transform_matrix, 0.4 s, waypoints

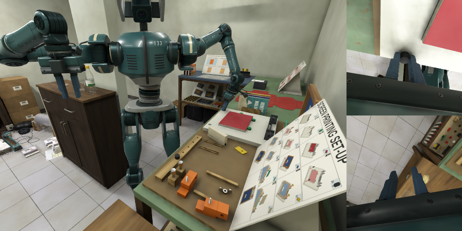R 367 -253 293, 1 0 -100, -1 100 0, 29. L 11 488 47, -17 -20 -97, 74 -67 1, 18. Base. Camera 932 11 450, -90 13 -42, 15 99 -1
right matrix: -1.000 -0.006 0.010 0.367 -0.006 1.000 0.004 -0.253 -0.010 0.004 -1.000 0.293; gripper: 0.029
left matrix: 0.652 0.739 -0.171 0.011 0.713 -0.674 -0.196 0.488 -0.260 0.006 -0.966 0.047; gripper: 0.018
base: 0.000 0.000 0.000

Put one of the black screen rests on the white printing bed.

right matrix: -1.000 -0.006 0.011 0.367 -0.006 1.000 0.004 -0.254 -0.011 0.004 -1.000 0.293
left matrix: 0.652 0.738 -0.171 0.012 0.713 -0.674 -0.193 0.488 -0.258 0.004 -0.966 0.046; gripper: 0.029
